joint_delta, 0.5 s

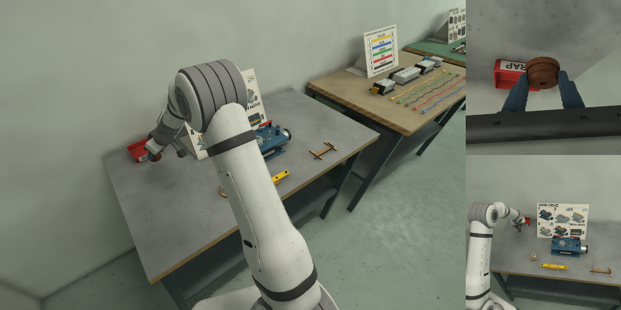R joints -18 38 95 45 23 -68, 688 270 111, 37 42 -83, -74 67 0, 38. Torso joints 480. Base. Camera 5 130 696, 70 -18 -69, -24 -97 0

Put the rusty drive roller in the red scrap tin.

R487680169299595758462 B500500500
